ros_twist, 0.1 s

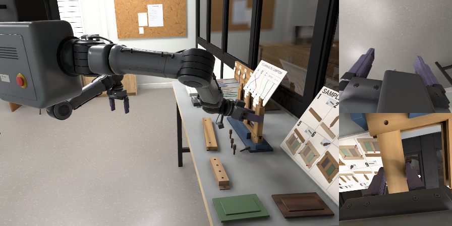R 503 -684 138, 52 -79 -34, 84 55 0, 44. L 533 103 35, 0 0 -100, 0 -100 0, 94. Base. Camera -568 -884 578, 80 47 -37, 50 -87 -4

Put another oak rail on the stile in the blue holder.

right_twist: {linear: {x: 0.000, y: 0.000, z: 0.000}, angular: {x: 0.00, y: 0.00, z: 0.00}}
right_gripper: {position: 0.056}
left_twist: {linear: {x: 0.000, y: 0.000, z: 0.000}, angular: {x: 0.00, y: 0.00, z: 0.00}}
left_gripper: {position: 0.094}
cmd_vel: {linear: {x: 0.000, y: 0.000}, angular: {z: 0.00}}
